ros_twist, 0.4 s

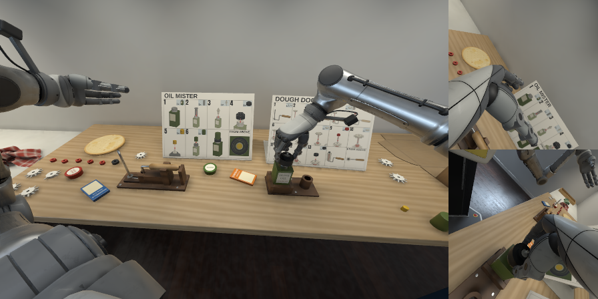R 602 89 146, 0 1 -100, -70 72 1, 30, tips 13 18 134, 16 80 136, 7 47 80, -11 43 71. L 377 546 357, 91 -32 -25, -24 -92 32, 104, tips 9 10 133, 25 -112 135, 6 -113 135, -11 -113 131. Base. Camera 129 49 493, 69 42 -59, 52 -86 0

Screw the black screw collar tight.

right_twist: {linear: {x: 0.000, y: 0.001, z: 0.001}, angular: {x: -0.01, y: 0.00, z: -0.29}}
right_gripper: {position: 0.014}
right_thumb: {thumb_x: 0.005, thumb_y: 0.049, thumb_z: -0.007}
right_index: {index_x: 0.005, index_y: -0.032, index_z: -0.010}
right_middle: {middle_x: 0.000, middle_y: 0.000, middle_z: -0.011}
right_ring: {ring_x: 0.000, ring_y: -0.001, ring_z: -0.011}
left_twist: {linear: {x: 0.001, y: 0.000, z: 0.000}, angular: {x: 0.00, y: 0.00, z: 0.00}}
left_gripper: {position: 0.104}
left_thumb: {thumb_x: 0.000, thumb_y: 0.000, thumb_z: 0.000}
left_index: {index_x: 0.000, index_y: 0.000, index_z: 0.000}
left_middle: {middle_x: 0.000, middle_y: 0.000, middle_z: 0.000}
left_ring: {ring_x: 0.000, ring_y: 0.000, ring_z: 0.000}
cmd_vel: {linear: {x: 0.000, y: 0.000}, angular: {z: 0.000}}
